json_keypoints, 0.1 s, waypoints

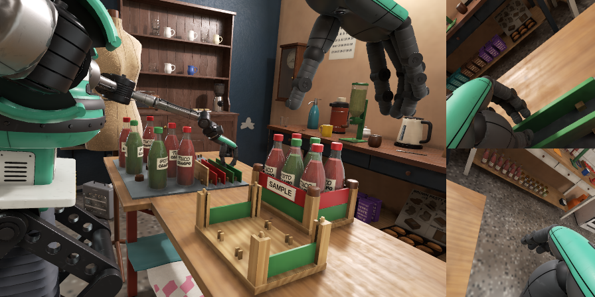R 354 -423 359, 0 1 -100, 94 -35 -1, 96, tips 15 -12 123, 21 106 124, 4 106 125, -13 107 122, -28 104 102. L 638 371 50, 4 1 -100, -100 -2 -4, 14, tips 15 -32 125, 24 -61 125, 6 -61 125, -10 -40 66, -21 -40 59. Base. Camera 78 -663 368, 45 87 -21, 89 -45 6
{"right": {"points": [355.0, -424.3, 479.2, 300.1, -402.8, 359.7, 408.7, -443.6, 358.8], "thumb": [15.0, -12.0, 123.1], "index": [21.1, 105.7, 124.2], "middle": [4.0, 106.2, 125.3], "ring": [-12.5, 106.7, 121.6], "little": [-28.2, 104.4, 102.2]}, "left": {"points": [632.8, 369.7, 169.7, 621.3, 370.2, 49.1, 654.9, 370.9, 50.6], "thumb": [15.0, -32.1, 124.8], "index": [23.5, -61.0, 125.3], "middle": [6.3, -60.5, 125.2], "ring": [-9.9, -40.0, 66.1], "little": [-21.2, -39.5, 59.2]}, "base": [0.0, 0.0, 0.000]}

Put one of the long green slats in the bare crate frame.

{"right": {"points": [355.0, -424.6, 479.3, 300.0, -403.0, 359.8, 408.8, -443.0, 358.8], "thumb": [14.9, -11.9, 123.1], "index": [21.1, 105.6, 124.3], "middle": [3.9, 106.2, 125.3], "ring": [-12.6, 106.7, 121.6]}, "left": {"points": [633.7, 369.4, 164.4, 621.4, 370.3, 43.8, 655.1, 370.8, 45.1], "thumb": [15.0, -32.5, 124.9], "index": [23.5, -61.6, 125.4], "ring": [-9.9, -40.0, 66.3], "little": [-20.9, -39.5, 59.2]}, "base": [0.4, -0.6, 0.000]}
